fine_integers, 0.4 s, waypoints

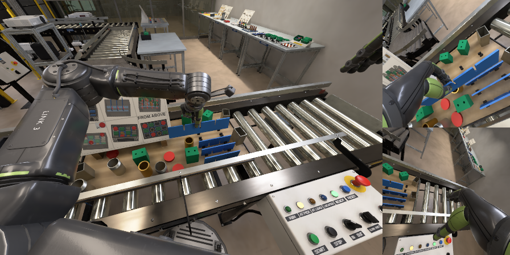R 403 -293 436, 0 0 -100, 100 0 0, 96, tips 15 -12 123, 21 106 124, 4 106 125, -13 107 122, -28 104 102. L 478 59 174, -13 -6 -99, -92 -37 15, 0, tips 15 -38 124, 23 -54 125, 7 -53 125, -10 -43 56, -22 -42 51. Base. Head 10 47. Camera 102 12 557, 67 12 -73, 17 -98 0
40332,-29348,43610,-22204,-22198,-4,9600,1496,-1204,12306,2110,10564,12424,396,10632,12533,-1254,10668,12163,-2814,10435,10223,47793,5941,17396,24949,-16896,-1144,27,1530,-3828,12417,2293,-5403,12547,706,-5306,12526,-1045,-4285,5612,-2213,-4181,5098,0,0,0,1753,8186

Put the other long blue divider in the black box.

40343,-29404,43585,-22220,-22199,7,9600,1492,-1200,12307,2112,10562,12425,393,10631,12533,-1256,10666,12164,-2815,10434,10224,42954,9688,19687,23942,-16764,-2061,0,1614,-5143,11954,2180,-4810,12329,574,-4574,12244,-1065,-4307,5596,-2154,-4194,5138,2,-3,-2,1751,8186
